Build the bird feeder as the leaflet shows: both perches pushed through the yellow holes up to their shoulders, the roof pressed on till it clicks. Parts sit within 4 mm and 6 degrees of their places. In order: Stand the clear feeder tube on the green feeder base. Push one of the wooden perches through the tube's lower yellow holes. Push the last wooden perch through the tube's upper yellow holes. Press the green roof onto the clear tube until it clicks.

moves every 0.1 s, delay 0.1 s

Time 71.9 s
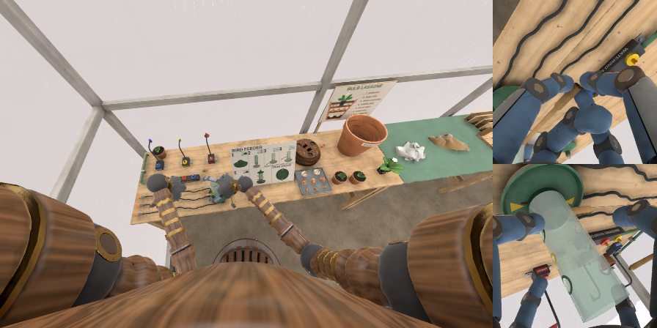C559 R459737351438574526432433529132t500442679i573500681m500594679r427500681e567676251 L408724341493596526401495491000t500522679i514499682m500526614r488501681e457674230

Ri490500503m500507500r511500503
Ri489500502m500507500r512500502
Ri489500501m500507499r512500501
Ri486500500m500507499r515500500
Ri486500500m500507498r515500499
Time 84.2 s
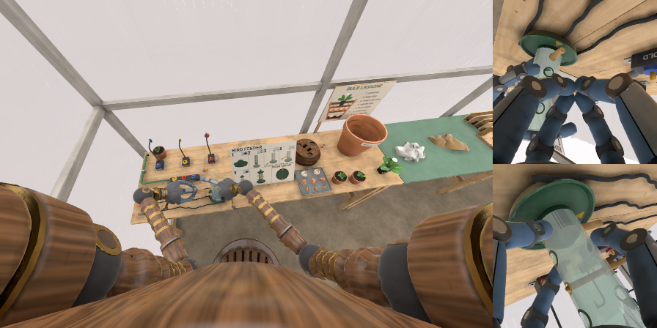C559 R459746352437573527433432529154t500450680i537504684m500624672r466505683e566676252 L425736347559572537421561507008t500513679i511499678m500486679r487500679e450676241

hold
Li505493503
hold
L506500501i505493503
L511500502i505493502m500501500
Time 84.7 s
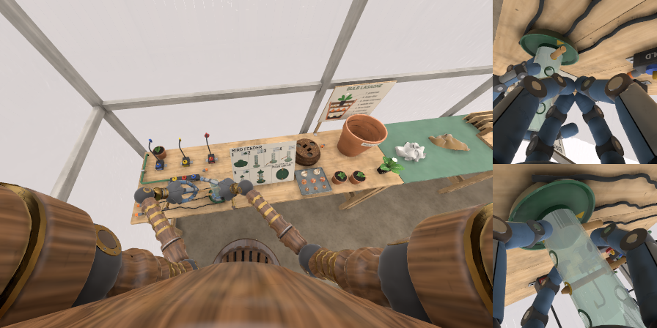C559 R459746352437573527433432529154t500450680i537504684m500624672r466505683e566676252 L426736347559572537421561507008t500513679i512499679m500486679r487500679e450676241

L515500502
L517500503
L517500503i505493502m500501499
L517500503
L517500503
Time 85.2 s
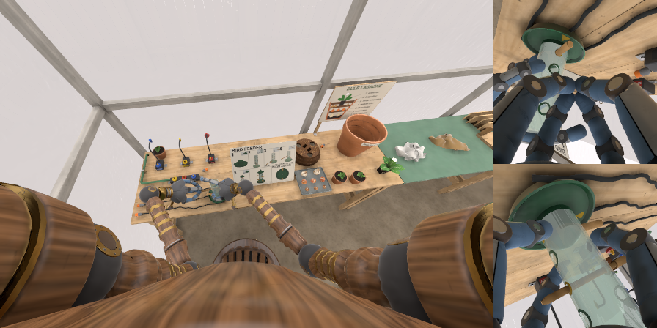C559 R459746352437573527433432529154t500450680i537504684m500624672r466505683e565676252 L432736349558572537421561507007t500513679i512500679m500487679r487500679e452676239

L516500503
L513500502i506492503
hold
L507501501
hold
Li507489503
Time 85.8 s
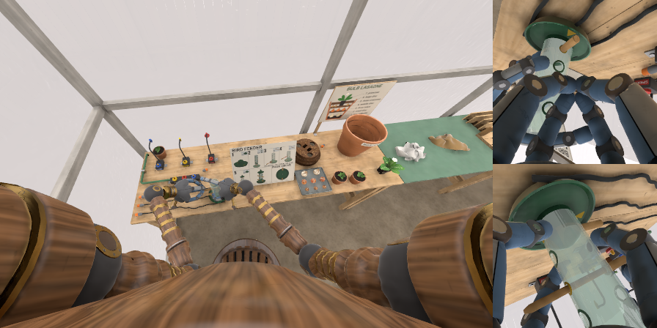C559 R459746352437573527433432529154t500450680i537504684m500624672r466505683e566676252 L436736349558572537421560507008t500514679i512502678m500487679r487500679e453675238

R501511498t500500499i493498498m500493504r507497498 L506501501t500505500i513489503m500495500r495500500
R501508498t500501500i499500500m500500501r501500500 L505501501t500510500i521489503m500489500r489500500
R501506498t500499500i501500500m500499500r499500500 L504501501t500515500i529489502m500484500r484500500
R502503499t500498501i502500500m500498501r499499500 Li530489502
R502498499t500497500i502500499r498499499 L503500498i527490502
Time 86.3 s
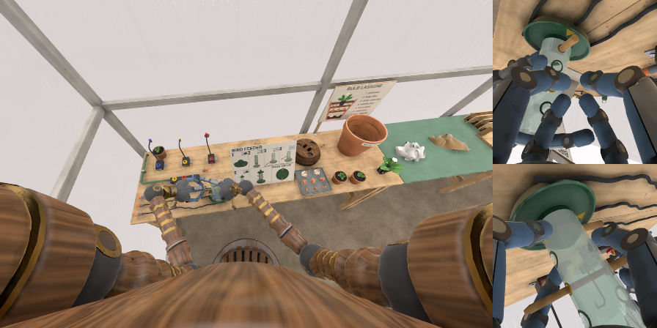C559 R460746351437573527432432529158t500450679i539504684m500628670r464506684e566676251 L436736349559572537421561507030t500525679i524499677m500476678r476500679e453675237

R502492498t500496500i502500499r497499499e497499498 L501499498500500500500i512497502
R503485497t500490500i507498497m500491505r492498498 Li493507500
R504478498t500492499i508497496m500489505r491497497 Li487509500
R504476497i511497497m500489506r488497497 L494498498i488507499
R504475497t500499500i512498498m500492504r487497498 L483495497
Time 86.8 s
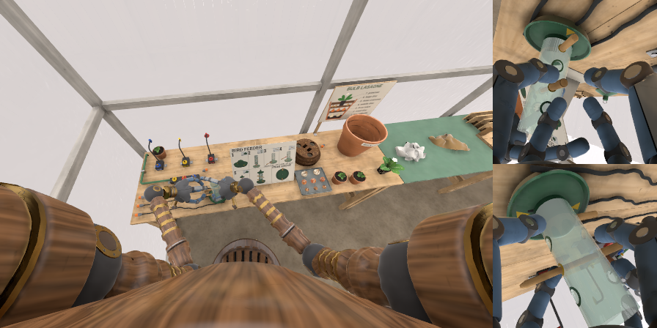C559 R461739350438574526432433529158t500440679i545502681m500617676r457503681e569676251 L436736349559572537421561508039t500529679i535498679m500470679r471500679e453675237

R506474497t500501500i514499499r485498499 L482494510498500500500i497501500
R509472496t500501500i510499499m500497501r488499499e514499501 L491494535494500500500i498500500
R518471493e524498502 L504495553491497501500
R528470490499499500500i502499500 L517496559489492501500
R532474494498495500500m500499500r499500500 L525496555490489501500
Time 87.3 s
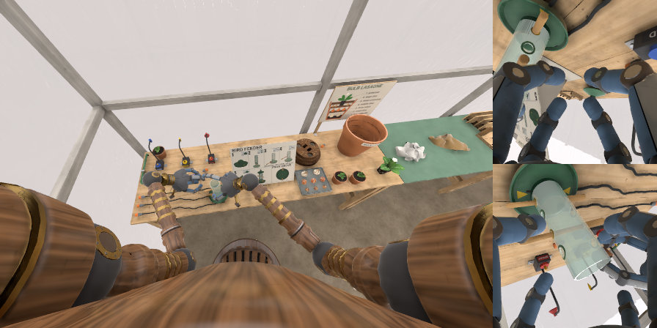C559 R468723348439575526431433529151t500440679i560500679m500611679r441500679e579675252 L433733365558575532421561498039t500529679i530500679m500470679r471500679e444676249

R528481505497490499500m500497500e498499503 L528496546492488501500
R523485512496486498500m500496500e466505500 L527497540494488500500
R527487509495486499500m500496500e468505501 L530498542495488499500
R538489504495488499500m500496500e489502503 L535499547495487499500
R542491499498494499500m500496500e519497503 L536499544496487499500
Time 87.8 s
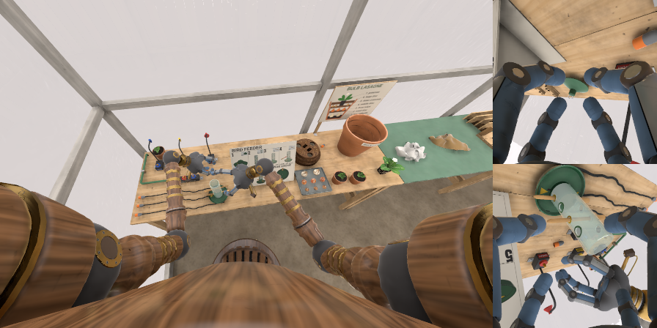C559 R483714350437577509425437519146t500440679i560500679m500606679r440500679e579674254 L448732391551580531424559472040t500529679i530500679m500470679r470500679e436674266

R537494493500501500500m500496500 L533499536498488499500
R534496488501505501500m500496500 L530499530499489499500
R528496486503508501500m500496500 L532499532499488498500
R520497487504511502500m500496500e547485483 L537499541499486496500
R512499488504512502500m500496500e540485486 L539504545500485496500
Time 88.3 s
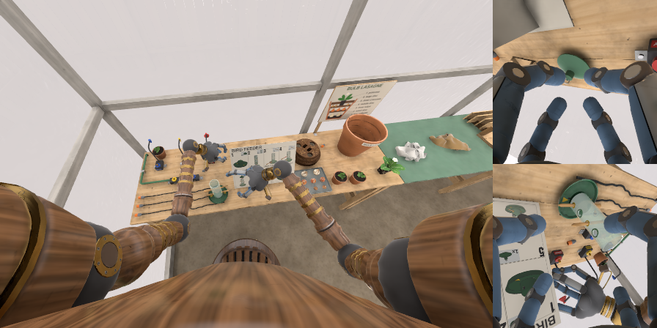C559 R500711345438577515427436523139t500440679i560500679m500599679r440500679e599670249 L466732412546581538435559453040t500529679i530500679m500470679r470500679e434671280

R506500492503509502500m500495500e526489490 L536511543500486497500
R502500495502505502500m500495500e513494494 L528517532501490498500
R501500497501502501500m500495500e505498498 L517520518
Rm500495500e500500501 L507517506501499499500
R499499498m500495500 L502507500
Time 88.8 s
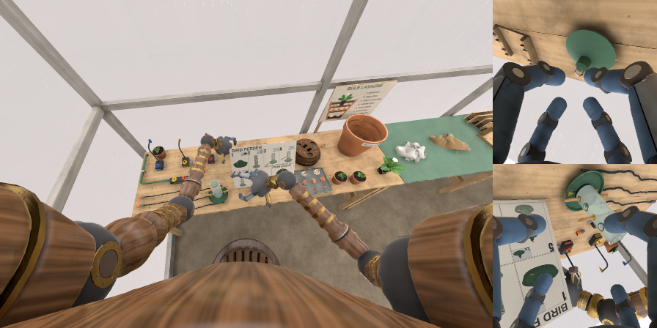C559 R503711342438574526432433529132t500440679i560500679m500592679r440500679e612665243 L481740430542579545446561442040t500529679i530500679m500470679r470500679e437664296

Rm500495500
Rm500495500
Rm500496500
Rm500496500
Rm500495500
R499500499m500495500
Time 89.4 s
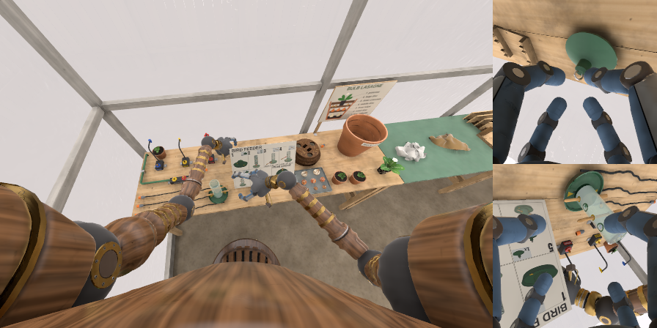C559 R503711343438574526432433529125t500440679i560500679m500585679r440500679e613665244 L481742430543578545447562442040t500529679i530500679m500470679r470500679e438664297

R498499499m500495500 L499499499
R499499499m500495500
Rm500495500
Rm500495500
Rm500495500
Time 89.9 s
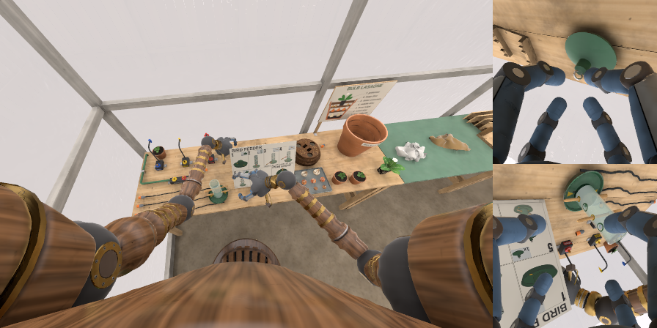C559 R503711343438574526432433529118t500440679i560500679m500578679r440500679e612665244 L481742430543578545447562442040t500529679i530500679m500470679r470500679e438664297

Rm500495500 Lt500489500m500491499
Rm500495500 Lt500480495
Rm500495500 Lt500471485m500490500
Rm500495500 Lt500467474m500488501
Rm500495500 Lt500471473m500490501
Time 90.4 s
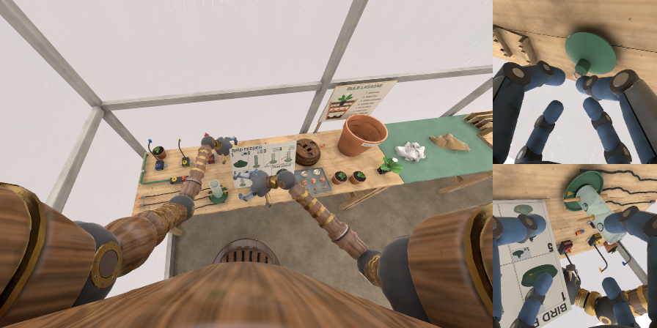C559 R503711343438574526432433529111t500440679i560500679m500571679r440500679e612665244 L481742430543578545447562442029t500511674i530500679m500463678r470500679e438664297

Rm500495500 Lt500477477
Rm500495500 Lt500482481
Rm500495500 Lt500484477
Rm500495500 Lt500489478
Rm500496500 Lt500494487
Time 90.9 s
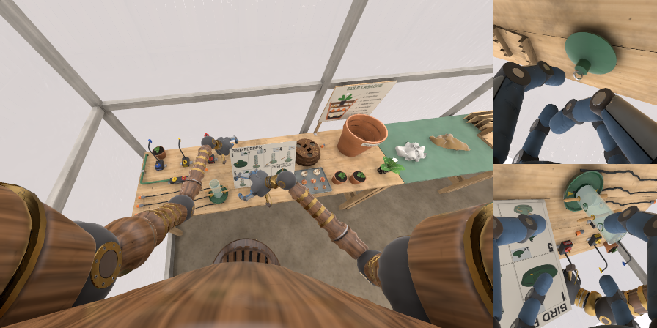C559 R503711343438574526432433529104t500440679i560500679m500564679r440500679e612665244 L481742430543578545447562442000t500472637i530500679m500453679r470500679e438664297

Lt500498492
hold
hold
L502509502
L505518505500499501500t500500501
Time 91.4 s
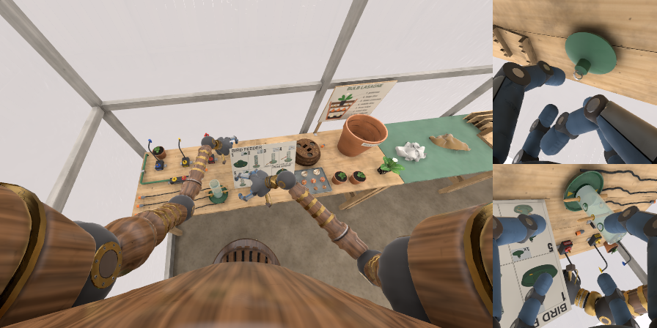C559 R503711343438574526432433529101t500440679i560500679m500561679r440500679e612665244 L481742430543578545447562442000t500466621i530500679m500453679r470500679e438664297

L505520506
L505519505
L503516503
L501511502
L501505500
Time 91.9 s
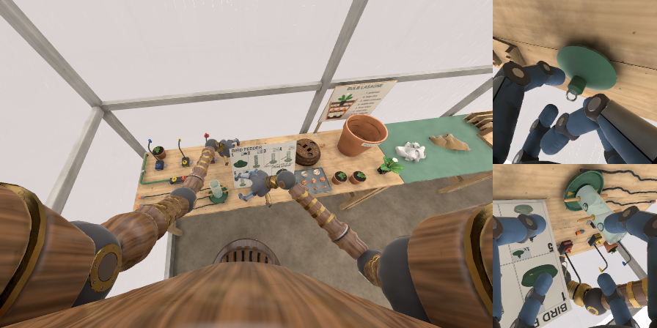C559 R503711343438574526432433529101t500440679i560500679m500561679r440500679e612665243 L484752433542579545447561442000t500466622i530500679m500453679r470500679e440660304

hold
hold
hold
Li491500500r509500500
hold
Li491500500r509500500
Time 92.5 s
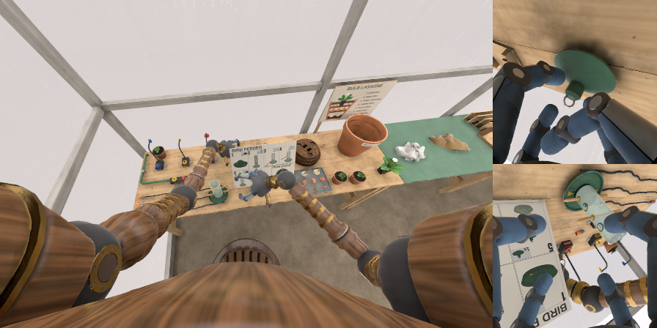C559 R503711343438574526432433529101t500440679i560500679m500561679r440500679e612665244 L484754434541579545447562442000t500466622i529500679m500453679r471500679e440659306

Li491500500r509500500
Li493500500r507500500
hold
Li491500498r508500497
Li488501496r512500495
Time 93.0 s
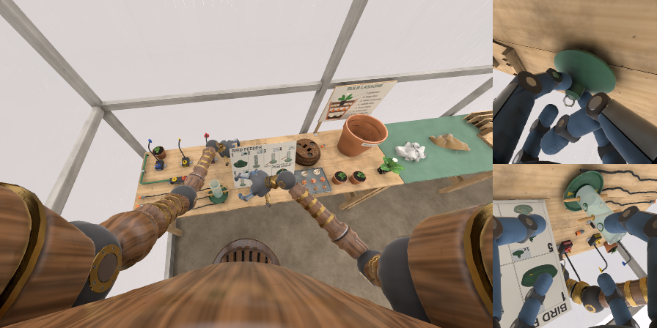C559 R503711343438574526432433529101t500440679i560500679m500561679r440500679e612665244 L484754434541579545447562442000t500466622i519500681m500453679r481500681e440660306

Li485501494r515500493
Li483502491r518500490
Lr519501490
Li484502491
L499498499
L499489498
L497478496
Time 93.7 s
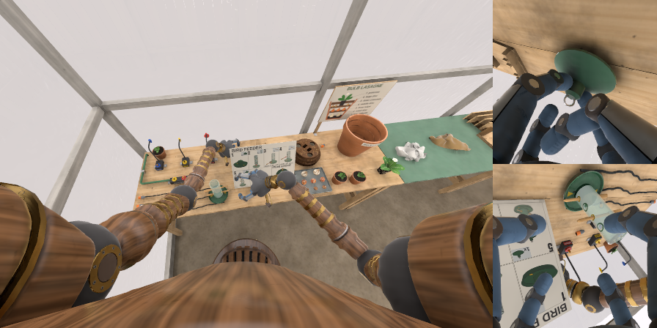C559 R503711343438574526432433529101t500440679i560500679m500561679r440500679e612665244 L484754434542579545447562442000t500466622i518500681m500453679r482501681e440660306

L488469486500500499500
L478465473499500497500
L472464464498500497500
L471464460498501497500
L473465457
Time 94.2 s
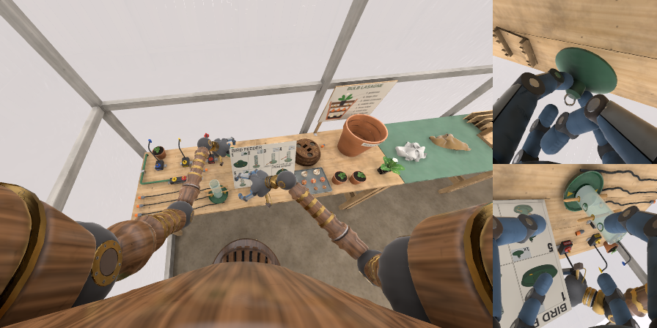C559 R503711343438574526432433529101t500440679i560500679m500561679r440500679e613665244 L476738424543579544448562441000t500466622i518501681m500453679r482501681e437668289

L475466456499502498500
L478467454498502498500
L480467452499502498500
L483468450500503499500
L485469448500503500500
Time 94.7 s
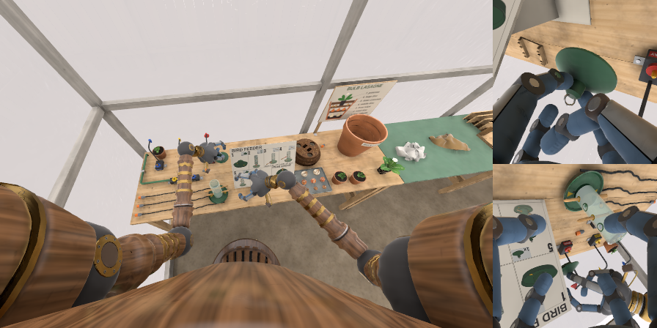C559 R503711343438574526432433529101t500440679i560500679m500561679r440500679e612665244 L462719399546578542449563441000t500466622i518501681m500453679r482501681e439675266

L489472446500503500500
L492475445500503501500
L495479443500504502500
L498484443501504502500e523498459
L503491447501503502500
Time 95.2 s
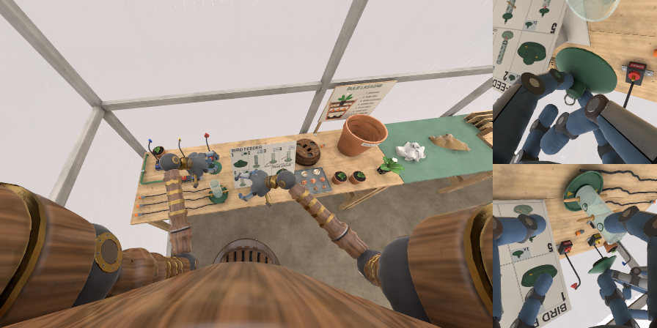C559 R503711343438574526432433529101t500440679i560500679m500561679r440500679e612665244 L456704370547578541445562444000t500466622i518501681m500453679r482501681e447676243

L505498455501502502500
L504507470
L502513486500501500500
L500510496
hold
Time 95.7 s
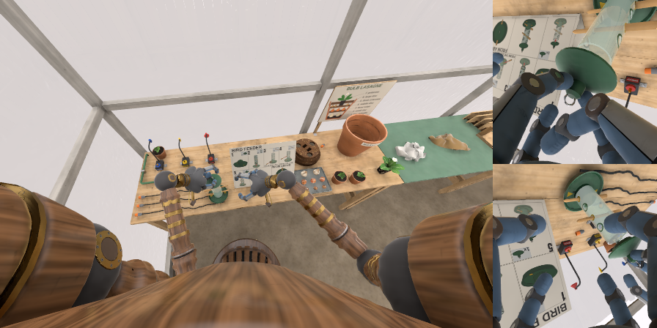C559 R503711344438574526432433529101t500440679i560500679m500561679r440500679e612665245 L457705351546579542442562447000t500466622i518501681m500453679r482501681e456673225

hold
hold
L500499498
hold
hold
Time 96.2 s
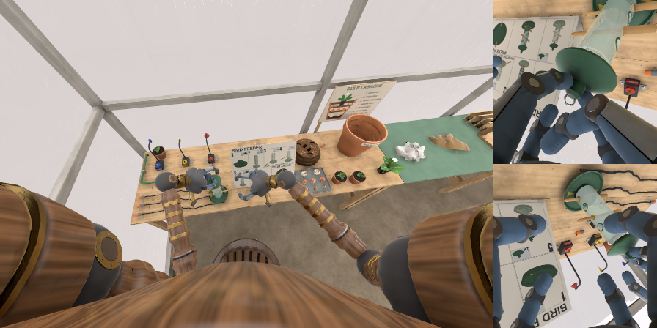C559 R503711343438574526432433529101t500440679i560500679m500561679r440500679e612665244 L457706350546579541441562447000t500466622i518501681m500453679r482501681e457673225

L499500498
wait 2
L500499499
hold
L500501499
L499505500500499499500e505499502
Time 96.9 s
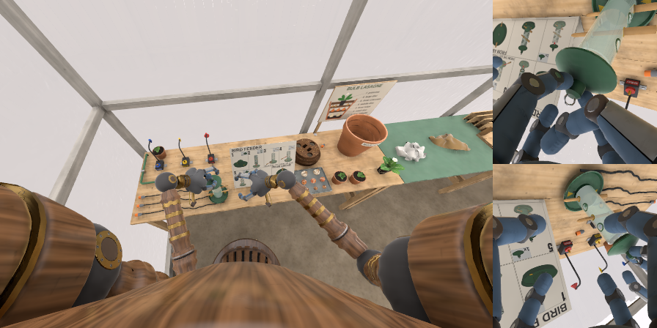C559 R503711343438574526432433529101t500440679i560500679m500561679r440500679e612665245 L457706350546579541441562447000t500466622i518501681m500453679r482501681e457673224

L499506500e506499502
L499503500500499499500
L500500499
hold
hold
hold
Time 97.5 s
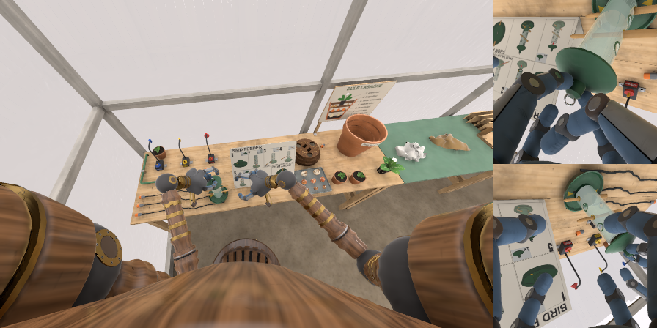C559 R503711343438574526432433529101t500440679i560500679m500561679r440500679e612665244 L457708350546578542443562446000t500466622i518501681m500453679r482501681e458673225

hold
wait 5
L499500500
L499500502 B498500500
L499499504 B495499500
L499499505 B492499500
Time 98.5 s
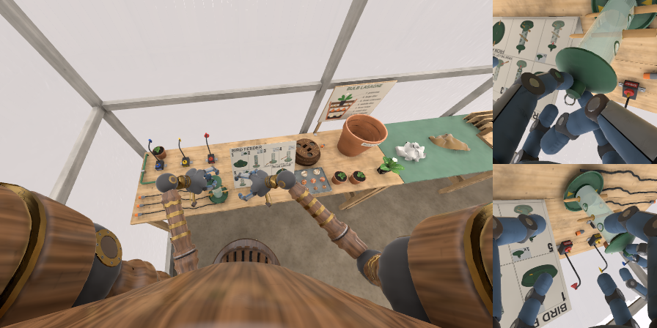C559 R503711343438574526432433529101t500440679i560500679m500561679r440500679e612665244 L456708351546578542443562446000t500466622i518501681m500453679r482501681e458673225

L499498507 B491499500
L499498509 B489499500
L498499511 B487498500
L498500513 B486498500
L499500513 B486498500
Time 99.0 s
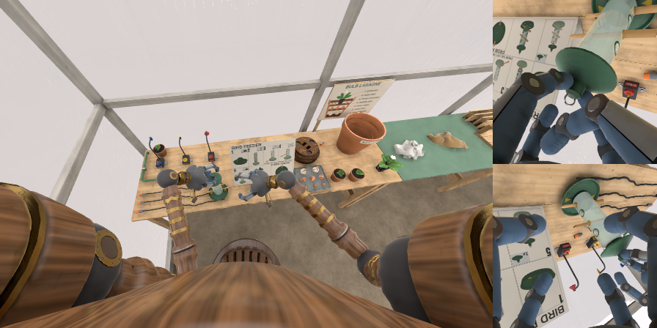C559 R503711343438574526432433529101t500440679i560500679m500561679r440500679e612665244 L456708356546578541443562446000t500466622i518501681m500453679r482501681e455674230

L499499514 B485498500
L498499514 B485498500
L498499513 B486499500
L498499512 B487499500
L498499512 B488498500
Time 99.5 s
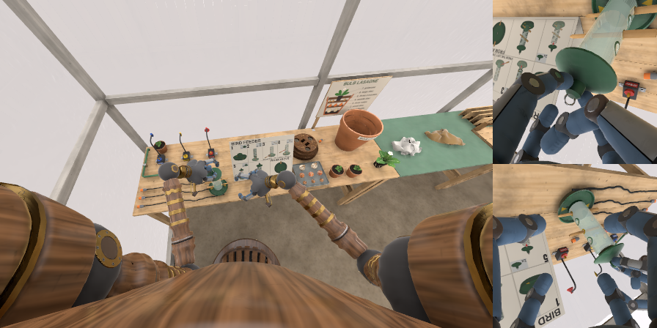C559 R503711343438574526432433529101t500440679i560500679m500561679r440500679e612665245 L456708364546578541443562446000t500466622i518501681m500453679r482501681e451676237

L498499510 B489498500
L499500507 B491499500
L500499505 B493499500
L499499503 B495500500
L499499501
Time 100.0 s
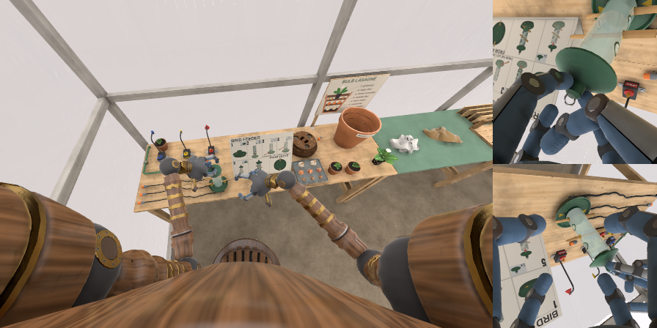C559 R503711343438574526432433529101t500440679i560500679m500561679r440500679e612665245 L455708370546578542443562446000t500466622i518501681m500453679r482501681e449676242

hold
L500500500
hold
hold
hold
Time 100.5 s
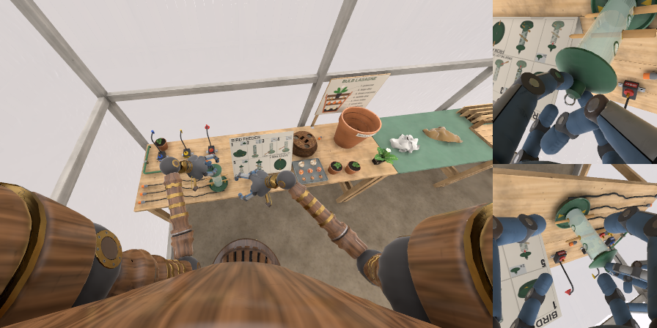C559 R503711343438574526432433529101t500440679i560500679m500561679r440500679e612665244 L455708370546578542443562446000t500466622i518501681m500453679r482501681e448676242

hold
hold
hold
L500503499
L500507499
